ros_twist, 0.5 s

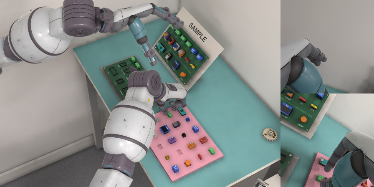R 783 -325 872, 1 0 -100, 87 -49 0, 6, tips 21 39 153, 23 77 155, 9 54 93. L 709 -326 1266, 21 -72 -66, -97 -10 -21, 119, tips 21 14 152, 30 -130 154, 6 -130 154. Base. Camera 35 -747 1988, 51 38 -77, 60 -80 0

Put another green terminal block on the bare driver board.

right_twist: {linear: {x: -0.001, y: 0.001, z: -0.026}, angular: {x: -0.02, y: -0.01, z: -0.02}}
right_gripper: {position: 0.006}
right_thumb: {thumb_x: 0.000, thumb_y: 0.000, thumb_z: 0.000}
right_index: {index_x: 0.000, index_y: 0.000, index_z: 0.000}
right_middle: {middle_x: 0.000, middle_y: 0.000, middle_z: 0.000}
left_twist: {linear: {x: 0.000, y: 0.000, z: 0.000}, angular: {x: 0.00, y: 0.00, z: 0.00}}
left_gripper: {position: 0.119}
left_thumb: {thumb_x: 0.000, thumb_y: 0.000, thumb_z: 0.000}
left_index: {index_x: 0.000, index_y: 0.000, index_z: 0.000}
left_middle: {middle_x: 0.000, middle_y: 0.000, middle_z: 0.000}
cmd_vel: {linear: {x: 0.000, y: 0.000}, angular: {z: 0.000}}
